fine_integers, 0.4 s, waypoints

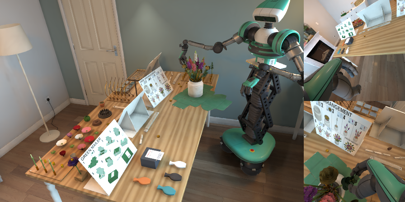R 497 -519 299, -18 60 -78, 59 -57 -57, 19, tips 15 30 124, 24 66 125, 6 63 125, -10 42 56, -22 42 51. L 419 319 325, 0 0 -100, -100 0 0, 28, tips 15 -25 124, 24 -68 126, 6 -69 125, -10 -40 66, -21 -39 60. Base. Camera 1466 1471 1152, -24 -83 -50, -94 32 -9
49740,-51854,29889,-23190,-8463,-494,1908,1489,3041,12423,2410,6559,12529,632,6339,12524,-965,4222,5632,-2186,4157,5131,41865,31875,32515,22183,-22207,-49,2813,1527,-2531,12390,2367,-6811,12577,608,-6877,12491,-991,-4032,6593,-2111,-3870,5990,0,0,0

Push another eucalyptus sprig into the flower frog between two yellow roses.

49680,-51410,29089,-23188,-8467,-508,524,1690,4837,11877,2254,5731,12321,592,5351,12124,-974,4153,5646,-2123,4073,5203,41845,31866,32552,22159,-22232,-55,2816,1542,-2538,12392,2369,-6805,12579,703,-6796,12486,-996,-4121,6596,-2083,-3865,5996,25,50,-1
